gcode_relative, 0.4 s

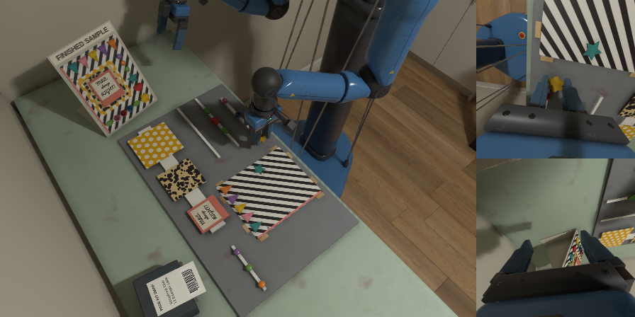R 397 -326 953, 37 0 -93, 0 100 0, 94. L 355 107 854, 0 -1 -100, 100 1 0, 30. Base. Camera 768 560 1692, -32 -43 -84, -81 59 0

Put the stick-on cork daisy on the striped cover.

T2 G91 G1 X-13.5 Y56.3 Z-11.0 A0.0 B0.0 C0.0 S23.6
